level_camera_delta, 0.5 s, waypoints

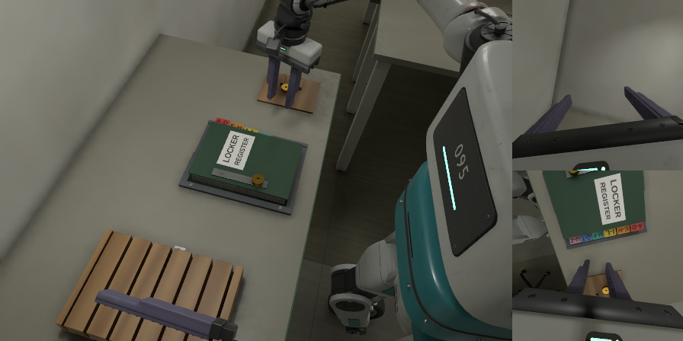R 99 644 677, 0 100 0, -81 0 59, 38. L -136 438 67, -95 4 30, 25 -44 86, 128. Base. Camera 735, 5 81 58, 100 -6 0

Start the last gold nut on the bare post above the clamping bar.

R518508574500405501500 L500500500500500500500 B500500500
